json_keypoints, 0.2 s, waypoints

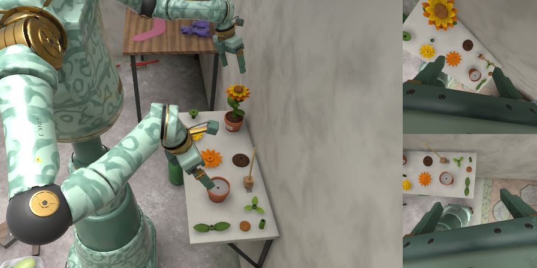R 358 -284 458, 42 14 -90, 29 -96 -1, 110. L 528 210 424, 29 -14 -95, 49 -83 27, 92. Base. Camera 277 -825 1131, 10 70 -71, 99 -10 5
{"right": {"points": [306.8, -299.9, 565.2, 338.5, -221.5, 458.1, 376.8, -345.7, 457.4]}, "left": {"points": [494.0, 226.8, 537.3, 555.6, 163.4, 438.7, 501.2, 256.6, 408.5]}, "base": [0.0, 0.0, 0.000]}

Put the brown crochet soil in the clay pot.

{"right": {"points": [306.9, -300.0, 565.3, 338.6, -221.5, 458.3, 376.9, -345.7, 457.5]}, "left": {"points": [503.0, 194.7, 540.4, 551.0, 121.5, 441.1, 535.1, 229.7, 416.8]}, "base": [0.2, -0.1, 0.000]}
